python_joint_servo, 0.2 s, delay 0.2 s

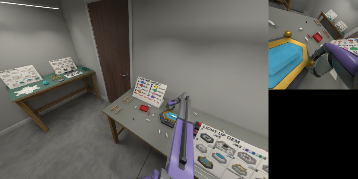R joints 42 85 268 36 -94 -104, 648 -389 939, 0 0 -100, 47 88 0, 21, tips 15 28 123, 24 63 123, 7 64 123, -8 32 78, -18 32 70. Torso joints 706. Base. Camera 42 151 1703, 80 -17 -57, -21 -98 0
arm.servo_j([0.725, 1.482, 0.268, 0.628, -1.639, -1.819])
arm.gripper.move(0.021)
arm.move_thumb(0.015, 0.028, 0.123)
arm.move_index(0.024, 0.063, 0.123)
arm.move_middle(0.007, 0.064, 0.123)
arm.move_ring(-0.008, 0.032, 0.078)
arm.move_little(-0.018, 0.032, 0.070)
torso.move(0.706)
base.move(0.000, 0.000, 0.000)

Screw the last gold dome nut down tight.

arm.servo_j([0.734, 1.478, 0.234, 0.650, -1.453, -1.573])
arm.gripper.move(0.004)
arm.move_thumb(0.016, 0.039, 0.119)
arm.move_index(0.023, 0.059, 0.122)
arm.move_middle(0.006, 0.060, 0.121)
arm.move_ring(-0.008, 0.031, 0.074)
arm.move_little(-0.016, 0.031, 0.066)
